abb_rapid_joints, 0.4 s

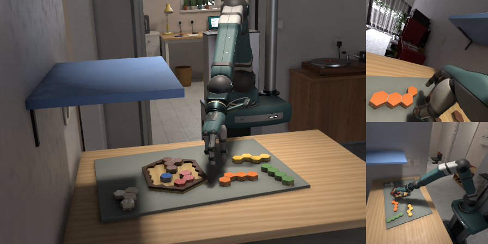R joints 26 26 106 -3 18, 643 -254 68, 32 5 -95, 74 -63 22, 37, tips 15 10 124, 15 82 125, 6 43 74. Torso joints 564. Base. Camera 1664 -515 531, -94 15 -31, 17 98 -4
MoveAbsJ [25.8,25.8,106.2,-3.4,18.2], vmax, fine, tool0;
g_MoveTo 37.4;
Set_thumb [14.9,10.3,124.5];
Set_index [15.0,82.1,125.4];
Set_middle [6.2,43.4,74.5];
Set_torso [563.6];
Set_base [0.0,0.0,0.0];

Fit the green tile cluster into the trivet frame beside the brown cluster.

MoveAbsJ [17.7,23.2,109.8,-0.5,33.0], vmax, fine, tool0;
g_MoveTo 32.3;
Set_thumb [15.2,13.3,124.5];
Set_index [15.0,79.0,125.4];
Set_middle [6.2,43.4,73.6];
